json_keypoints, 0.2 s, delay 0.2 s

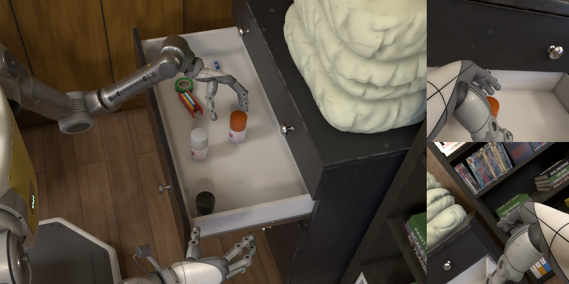R 506 -198 294, 56 77 -29, 82 -55 13, 104, tips 9 -10 133, 25 112 135, 7 113 135, -11 113 131. L 659 260 148, 11 -66 -74, -99 -17 0, 76, tips 11 -5 134, 25 -97 136, 7 -97 135, -11 -97 131. Camera 310 -728 1335, 18 59 -79, 97 -25 3
{"right": {"points": [438.3, -290.4, 328.7, 455.1, -163.4, 286.0, 557.0, -231.7, 302.2], "thumb": [8.8, -9.9, 133.1], "index": [24.9, 112.2, 134.9], "middle": [6.5, 112.7, 135.4], "ring": [-11.4, 113.1, 131.4]}, "left": {"points": [646.1, 339.9, 236.6, 612.0, 252.3, 147.9, 706.7, 268.2, 147.8], "thumb": [11.1, -4.7, 134.0], "index": [25.3, -96.8, 135.5], "middle": [6.6, -97.0, 135.4], "ring": [-11.1, -97.1, 131.4]}}

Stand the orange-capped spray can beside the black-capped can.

{"right": {"points": [438.3, -290.5, 328.6, 455.1, -163.5, 285.9, 557.0, -231.8, 302.2]}, "left": {"points": [660.4, 379.3, 225.4, 639.0, 288.0, 136.5, 730.4, 317.4, 136.2], "thumb": [11.5, -4.6, 134.0], "index": [25.3, -97.0, 135.5], "middle": [6.5, -97.2, 135.4], "ring": [-11.1, -97.3, 131.4]}}
